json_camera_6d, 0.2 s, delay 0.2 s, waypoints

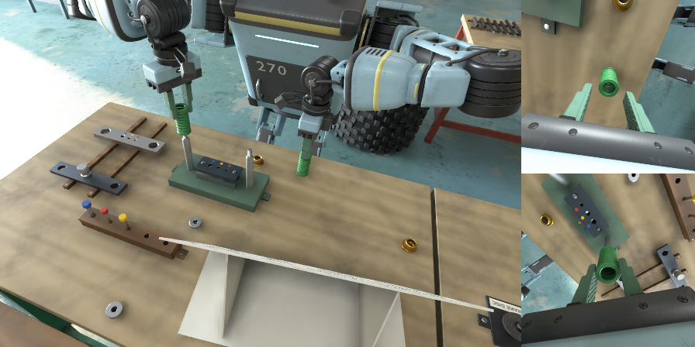R -187 -149 702, -4 71 71, -68 50 -54, 33. L 127 -69 808, -3 71 71, 35 -65 67, 50. Base. Camera 617, 4 -70 -71
{"right": {"position": [-0.187, -0.149, 0.702], "rotation": [0.734, 0.500, -0.460, -0.679, 0.500, -0.538], "gripper": 0.033}, "left": {"position": [0.127, -0.069, 0.808], "rotation": [-0.935, -0.273, 0.226, 0.353, -0.654, 0.669], "gripper": 0.050}, "base": [0.000, 0.000, 0.000]}

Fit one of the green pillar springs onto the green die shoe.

{"right": {"position": [-0.190, -0.112, 0.740], "rotation": [0.734, 0.501, -0.458, -0.678, 0.506, -0.534], "gripper": 0.024}, "left": {"position": [0.126, -0.070, 0.808], "rotation": [-0.935, -0.274, 0.225, 0.353, -0.653, 0.670], "gripper": 0.050}, "base": [0.001, 0.000, 0.000]}
